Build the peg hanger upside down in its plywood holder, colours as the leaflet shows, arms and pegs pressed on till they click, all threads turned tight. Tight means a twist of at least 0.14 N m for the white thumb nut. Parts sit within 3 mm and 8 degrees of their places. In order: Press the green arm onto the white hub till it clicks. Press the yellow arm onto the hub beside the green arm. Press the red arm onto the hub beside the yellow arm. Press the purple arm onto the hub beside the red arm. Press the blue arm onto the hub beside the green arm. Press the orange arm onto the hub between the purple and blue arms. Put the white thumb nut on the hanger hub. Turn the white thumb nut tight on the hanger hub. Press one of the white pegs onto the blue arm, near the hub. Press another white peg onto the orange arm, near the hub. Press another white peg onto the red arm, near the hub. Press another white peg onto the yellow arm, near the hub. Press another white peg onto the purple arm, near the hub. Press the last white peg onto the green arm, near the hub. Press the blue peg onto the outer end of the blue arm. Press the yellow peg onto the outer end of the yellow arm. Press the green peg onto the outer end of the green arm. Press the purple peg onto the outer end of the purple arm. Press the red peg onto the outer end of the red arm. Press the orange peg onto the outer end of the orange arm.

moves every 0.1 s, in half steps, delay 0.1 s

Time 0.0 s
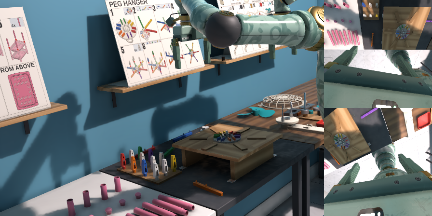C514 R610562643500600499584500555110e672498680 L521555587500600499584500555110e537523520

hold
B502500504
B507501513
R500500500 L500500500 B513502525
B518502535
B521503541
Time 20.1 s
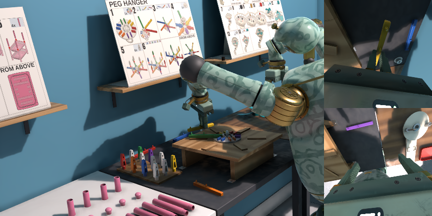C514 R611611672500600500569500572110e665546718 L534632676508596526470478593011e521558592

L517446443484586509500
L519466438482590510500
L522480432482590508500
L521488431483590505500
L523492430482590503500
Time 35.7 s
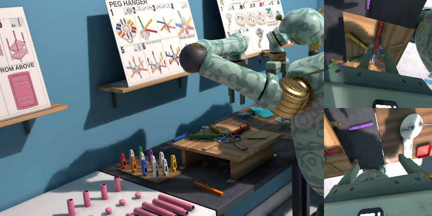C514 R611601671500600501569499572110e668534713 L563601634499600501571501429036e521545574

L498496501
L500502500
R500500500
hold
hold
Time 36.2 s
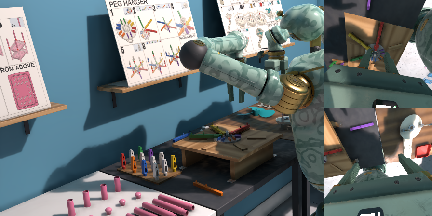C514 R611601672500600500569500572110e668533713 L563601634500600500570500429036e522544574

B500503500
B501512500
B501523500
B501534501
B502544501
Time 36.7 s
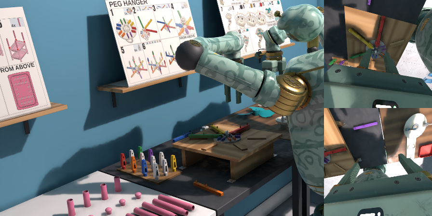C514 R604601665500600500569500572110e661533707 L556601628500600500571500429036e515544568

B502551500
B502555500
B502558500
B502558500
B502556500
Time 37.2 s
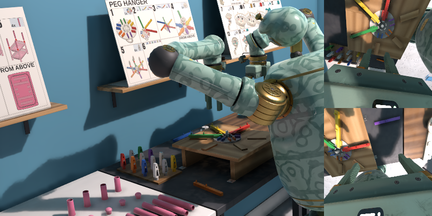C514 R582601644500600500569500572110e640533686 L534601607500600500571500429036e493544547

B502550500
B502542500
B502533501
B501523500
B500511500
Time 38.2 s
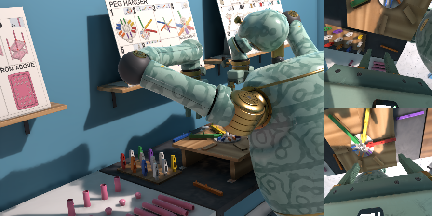C514 R567601629500600500569500572110e624533671 L519601591500600500571500429036e478544531

hold
R507514521500500500460
R513532547500498500460
R519546570500492500460
R522554584502480499473
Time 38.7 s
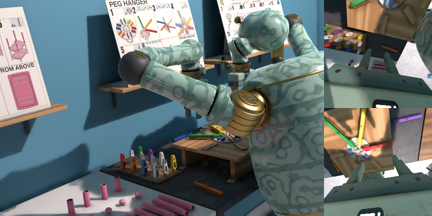C514 R569607638500600500567500574069e629540676 L519601592500600500571500429036e478544531

R522554584504450498500
R519552577506424498500
R518550575508414499500
R517552573510410498500
R518556568510408498500
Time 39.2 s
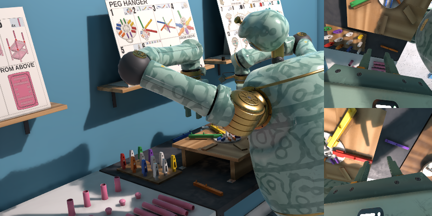C514 R575622660500600504507496600050e641560683 L519601592500600500571500429036e478544531

R516558565509410501500
R515560563508410503500
R515560561508414503500
R513554553507434501500
R510542544504460500500
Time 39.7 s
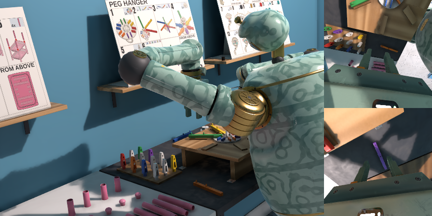C514 R579639676494600507435491576050e653576683 L519601592500600500571500429036e478544531

R506524526503482501500
R503506507501494502500
R500498500
hold
hold
hold
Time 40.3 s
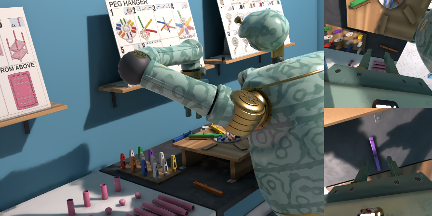C514 R580642680493599507429490570050e655578683 L519601592500600500571500429036e478544531

R499498498
hold
R499498498
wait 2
R511524506500502500474
R521546513
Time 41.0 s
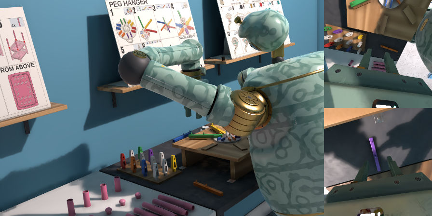C514 R580642680492599507429489570050e655578683 L519601592500600500571500429036e478544531

R521550513
R516544508500502500500
R510532504
R505520502
hold
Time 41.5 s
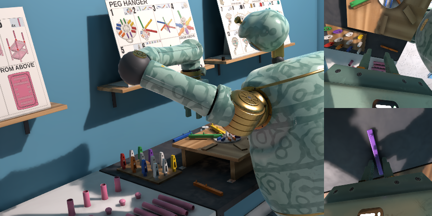C514 R584654682493600507430490571024e657582682 L519601592500600500571500429036e478544531

hold
hold
R500500500500500500476
Re496492502
hold
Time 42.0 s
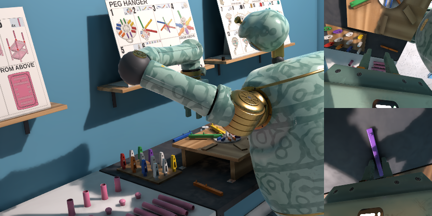C514 R584655682493599507430490571011e657582682 L519601592500600500571500429036e478544531

hold
R500488496500496500500
R501470491502492499500
R502450480501474497500
R503436462498444496500
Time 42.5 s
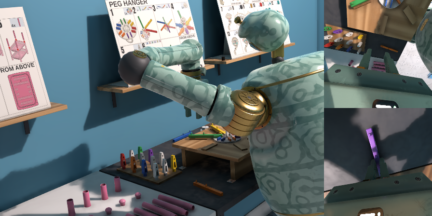C514 R584650681493599507426490567011e658580681 L519601592500600500571500429036e478544531

R503432451500424494500
R504432448499418492500
R500436444499416492500
R493438438500416494500
R487442432500418494500
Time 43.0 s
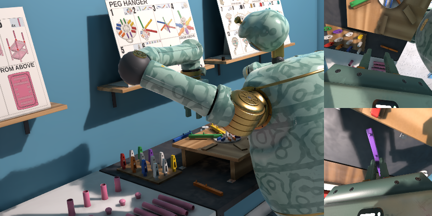C514 R584632668494600502400494502011e656575682 L519601592500600500571500429036e478544531

R479448424500422494500e443464515
R472456418500426496500
R468466414500426496500
R465478411500426496500
R464488409501426497500
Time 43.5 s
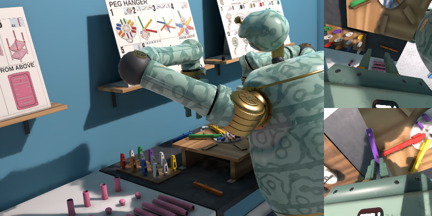C514 R577620646499600500424499435011e635566685 L519601592500600500571500429036e478544531

R463498407499428498500
R461504406499434498500
R464508413500450500500
R468508429498472501500
R480506452496488502500
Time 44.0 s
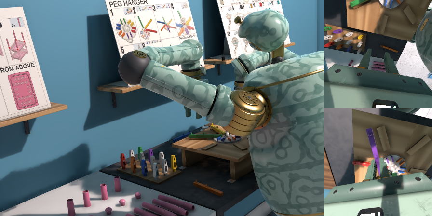C514 R567621623500600501471501404011e606564681 L519601592500600500571500429036e478544531

R493502477
hold
hold
hold
R507516497500496500500
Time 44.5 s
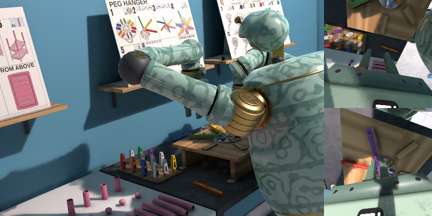C514 R565621619500600500473500404011e603564680 L519601592500600500571500429036e478544531

R516530496499494498500
R512526497
R504516500500498500500
R502514499
R500516500
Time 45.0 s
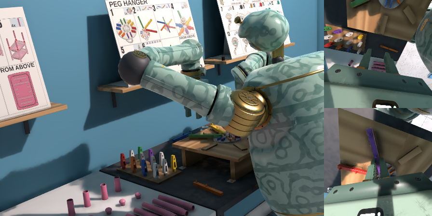C514 R567627618500600499476500403011e603569681 L519601592500600500571500429036e478544531

R496514500
R494514500
R496518500
R497524499
R498528501498500501500
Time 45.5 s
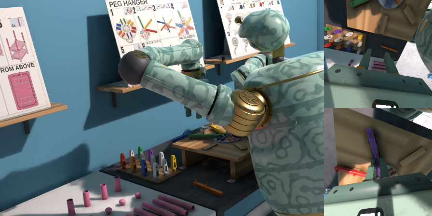C514 R567630619501600500476500403011e602571681 L519600591500600501571501429036e478544531

hold
R498518501
R500506500
R502498499
R504490498
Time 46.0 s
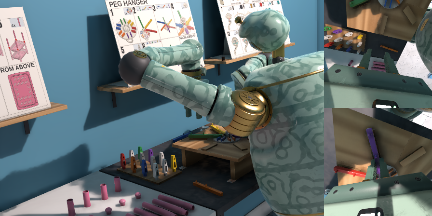C514 R567630619500600499476499403011e602572681 L519601592500600500571500429036e478544531

hold
R501494497
R501496497
hold
hold
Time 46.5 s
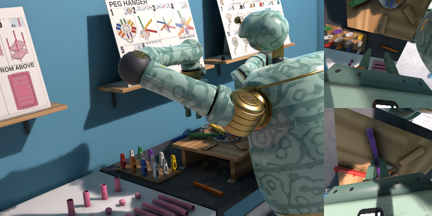C514 R567629618500600499476499403011e603571681 L519601592500600500571500429036e478544531

R502506499
R502512499
hold
hold
R501502497500500500539
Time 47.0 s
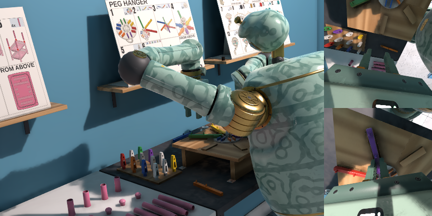C514 R567630619500600499476499403011e603572681 L519601592500600500571500429036e478544531

hold
hold
R500500500
R500496500 L497500497
R501482502 L475500491
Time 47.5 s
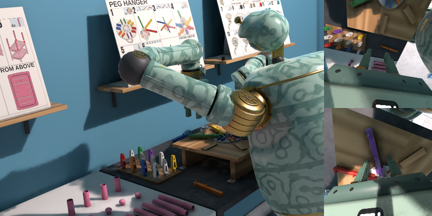C514 R567630618500600499476499403050e602572681 L519601592500600500571500429036e478544531

R496468506500504500500 L448498485
R480462530498518501500 L421498477
R465464556497532503500 L402500472
R452474572496546506500 L393500473
R445482581494556507500 L395500472
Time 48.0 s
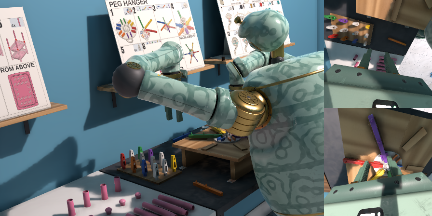C514 R560622629497600497455496411050e610567683 L496601585500600501571500429036e474552516

R442492585493562509500 L412500476
R440502584494564511500 L434498482498500501500
R439510586495564513500 L465498489
R439514586495562515500
R439516586498562516500 L500498500
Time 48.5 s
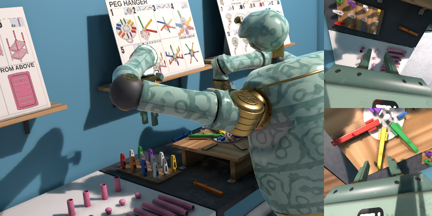C514 R543623653485599496414485452050e617571685 L482601581500600500571500429036e473556509

R439518586499562518500
R440526584500564520500
R443534582501564519500
R448546578501562519500
R453556574500564522500
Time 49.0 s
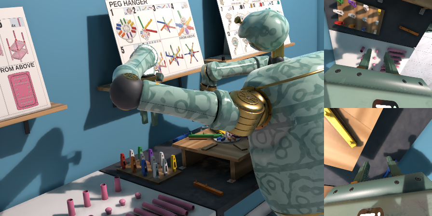C514 R527631676471595509405470508050e614578685 L482601581500600500571500429036e473556510

R455560573502564521500
R457560572501562517500
R455556575498558512500
R454546576498550505500
R459530563496532500500
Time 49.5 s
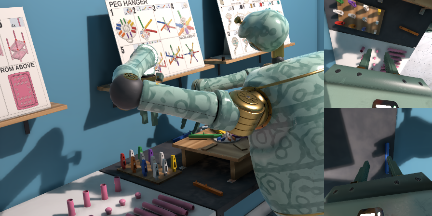C514 R517646695469592524425461553050e607585683 L482601581500600500571500429036e473556510

R469516545494516496500
R482506525497506497500
hold
hold
hold
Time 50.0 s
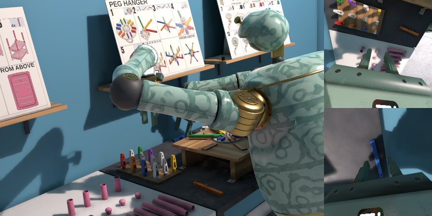C514 R511649704474593524431464563050e596588678 L482601581500600500571500429036e473556510

R495510498492500492474
R492522497487500484500
R492524497487498484500
R494518496489498489500
R498512496493500494500
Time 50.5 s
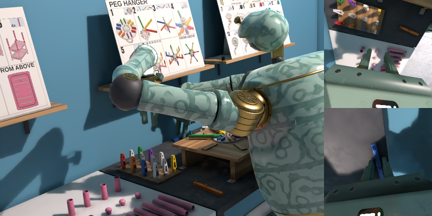C514 R509653703483597515427478565024e586590672 L482601581500600500571500429036e473556510

R499508498
hold
hold
hold
R500502500500500500476
hold
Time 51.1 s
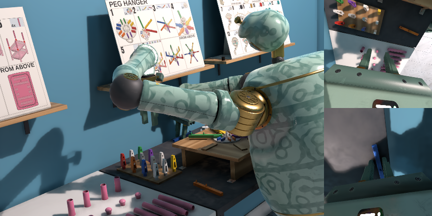C514 R509654703485598514427479565023e584591671 L482601581500600500571500429036e473556510

hold
R502502499 L500500500
R503494497501498502500
R505482491502496504500
R510470476508488510500e546478533
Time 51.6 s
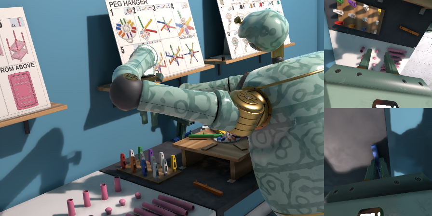C514 R509653702483598514426478564011e587590673 L481601581500600500571500429036e473556510

R518468456515472515500
R527468435518456516500
R529466425519446514500
R526456422516438506500
R523446421512430497500
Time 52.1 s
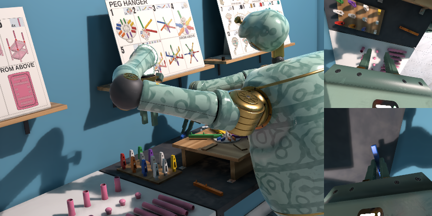C514 R515644686464592518411461524011e606586683 L482601581500600500571500429036e473556510

R522440424508426488500
R519436427503424481500
R519442427500420478500
R520450422498416479500
R521464420499412481500
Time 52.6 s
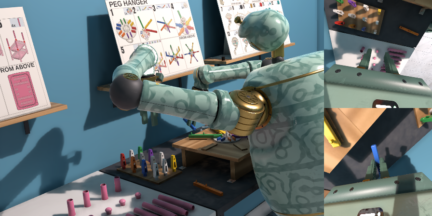C514 R521628665473596496414474456011e606578683 L482601581500600500571500429036e473556510

R523478419503410486500
R525486420507412491500
R526486422508412494500e474492489
R528486428511410495500
R526482433514412496500
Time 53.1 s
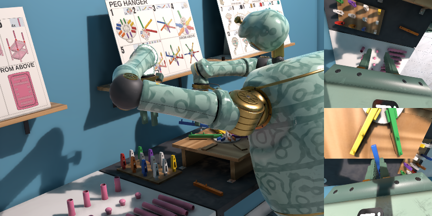C514 R528624644489599487475485404011e599577680 L482601581500600500571500429036e473556510

R526482437514414498500
R525482442515414500500
R527488441515414500500
R529494436514414498500
R530498437512428497500
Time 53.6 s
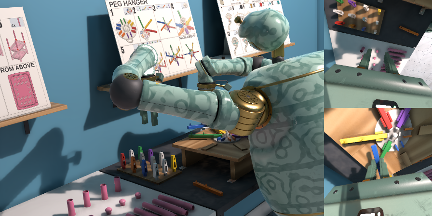C514 R535620627497600496554498416011e591575676 L482601581500600500571500429036e473556510

R528502443509454496500
R522502458505476496500
R511500480
hold
R500500500500500500500
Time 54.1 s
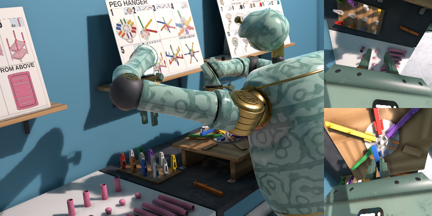C514 R539621619500600500572500431011e586574673 L482601581500600500571500429036e473556510

hold
R501504482499500498500
R500516454496500495500
R500524452494498496500
R500524474
R501522493
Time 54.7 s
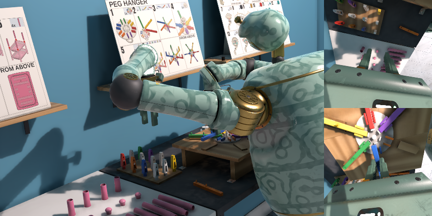C514 R539625611503600498573497431011e581577669 L481601581500600500571500429036e473556510

R502520499
R503516501
R504512505
R507514506
R503520503
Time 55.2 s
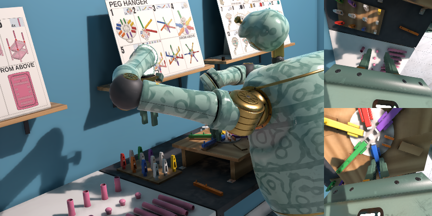C514 R540630611502600497573496431011e582581670 L482601581500600500571500429036e473556510

R503524501
R503524503
R503518501
R503508501
R502498499
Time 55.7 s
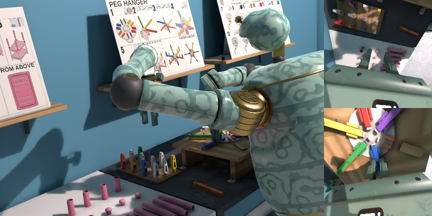C514 R540630611502600497573497431011e582582670 L482601581500600500571500429036e473556510

R499490498
R499486498
hold
hold
hold
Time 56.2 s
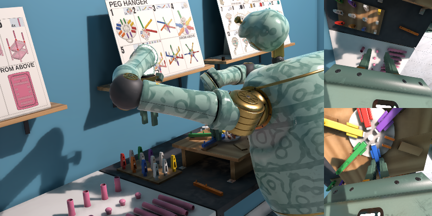C514 R539629611502600497573496431011e582580670 L482601581500600500571500429036e473556510

R502504499
R502510499
R503508501
hold
R500500500499502498500
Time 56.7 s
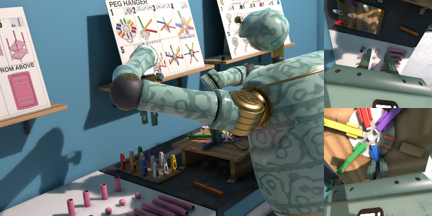C514 R540630611502600498573497432011e582581670 L482601581500600500571500429036e473556510

hold
R502500499
R502500499499500498525
hold
hold
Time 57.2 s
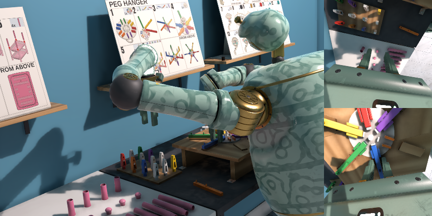C514 R540630611502600497572496431036e582581670 L482601581500600500571500429036e473556510

hold
R502496499
R502480499
R502460499
R500438500503500503500
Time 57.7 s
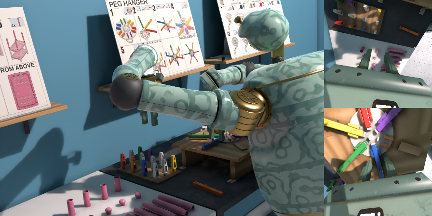C514 R540626611503600497572496431036e582578670 L482601581500600500571500429036e473556510

R500424500506500504500
R502432499
R502450499501500502500
R500474500
hold
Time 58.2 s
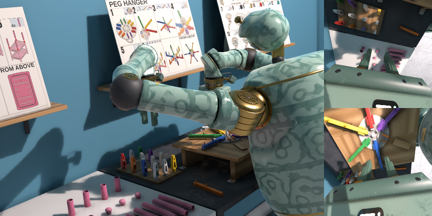C514 R539611611500600500572500431036e582565668 L482601581500600500571500429036e473556510

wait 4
R503500501
hold
hold
hold
B499498500
